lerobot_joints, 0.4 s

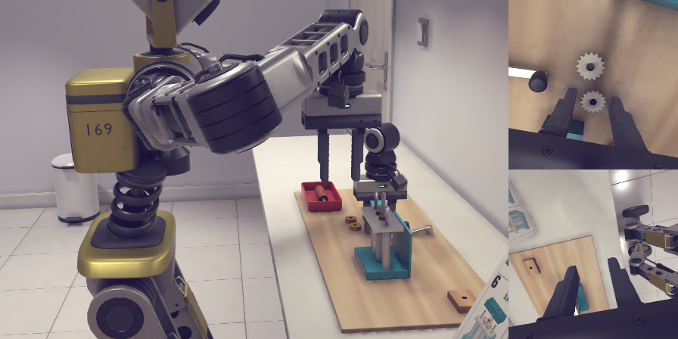R joints 120 70 -97 128 -69 100 -30, 316 -263 292, 0 0 -100, -100 1 0, 36. L joints 81 31 -107 82 85 -68 -37, 488 158 24, 0 0 -100, -100 0 0, 40. Torso joints 433. Base. Camera 140 -1178 581, 5 96 -29, 100 -6 -3
{"right_j1.pos": 119.5, "right_j2.pos": 70.1, "right_j3.pos": -97.2, "right_j4.pos": 127.9, "right_j5.pos": -69.2, "right_j6.pos": 100.2, "right_j7.pos": -30.4, "right_grip.pos": 33, "left_j1.pos": 81.4, "left_j2.pos": 30.9, "left_j3.pos": -106.6, "left_j4.pos": 81.7, "left_j5.pos": 85.5, "left_j6.pos": -68.5, "left_j7.pos": -37.5, "left_grip.pos": 36, "t1.pos": 433.2, "forward.pos": 0.0, "left.pos": 0.0, "turn_left.pos": 0.0}

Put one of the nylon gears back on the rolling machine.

{"right_j1.pos": 119.5, "right_j2.pos": 70.1, "right_j3.pos": -97.2, "right_j4.pos": 127.9, "right_j5.pos": -69.2, "right_j6.pos": 100.2, "right_j7.pos": -30.4, "right_grip.pos": 33, "left_j1.pos": 81.4, "left_j2.pos": 30.9, "left_j3.pos": -106.5, "left_j4.pos": 81.7, "left_j5.pos": 85.5, "left_j6.pos": -68.6, "left_j7.pos": -37.5, "left_grip.pos": 0, "t1.pos": 433.2, "forward.pos": 0.0, "left.pos": 0.0, "turn_left.pos": 0.0}
